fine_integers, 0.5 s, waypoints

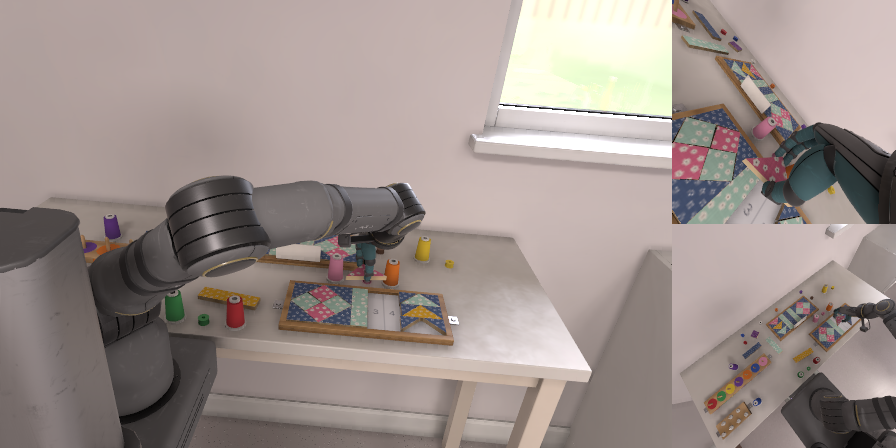R 312 -350 96, 5 1 -100, 98 17 5, 31, tips 13 16 104, 20 61 105, 6 60 105. Base. Camera -431 -306 567, 89 2 -46, 6 -100 7
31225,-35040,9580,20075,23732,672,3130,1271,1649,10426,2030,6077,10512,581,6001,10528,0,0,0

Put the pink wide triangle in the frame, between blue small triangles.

26195,-45960,5885,21927,21953,616,1640,1266,1930,10451,2003,5955,10491,579,5865,10491,-2,-9,0
